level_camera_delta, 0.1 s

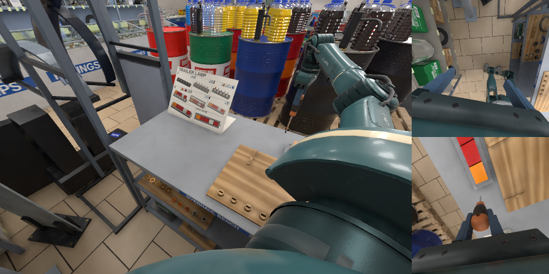R 388 321 617, 1 100 0, -68 1 -73, 31. L -515 120 -33, 1 100 1, 77 -1 64, 110. Base. Head -40 40. Camera 583, 0 65 76, 100 0 0

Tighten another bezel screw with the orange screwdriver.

R519508492500487500491 L500500500 E500500
